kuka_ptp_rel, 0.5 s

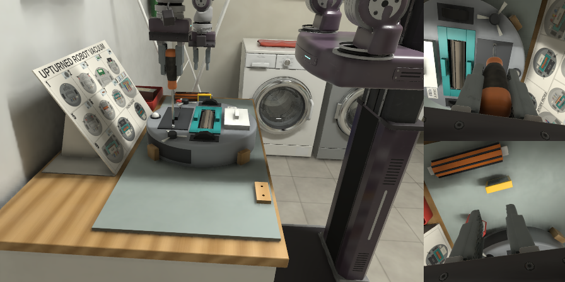R joints 4 26 36 86 0 32 -93, 460 -213 170, 0 0 -100, -100 1 0, 32. L joints -5 29 24 79 0 48 -90, 512 153 245, 0 0 -100, 100 -7 0, 30. Torso joints 793. Base. Camera 386 914 436, 2 -89 -46, -100 -4 3

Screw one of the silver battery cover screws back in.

L: PTP_REL {A1 -0.04, A2 -0.15, A3 0.07, A4 0.15, A5 0.37, A6 0.18, A7 62.84}
L: GRIP(20.5)
